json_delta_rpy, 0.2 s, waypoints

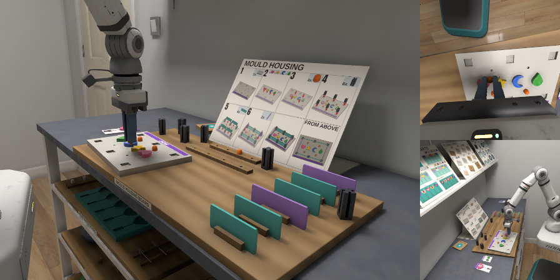R 388 271 83, 0 0 -100, -17 99 0, 12. Camera 241 -497 305, 41 86 -29, 90 -43 2

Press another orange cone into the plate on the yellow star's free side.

{"arm": {"position": {"x": -9.0, "y": 3.8, "z": -15.6}, "rotation": {"roll": 0.0, "pitch": -0.1, "yaw": -0.4}, "grip": 0.00}}
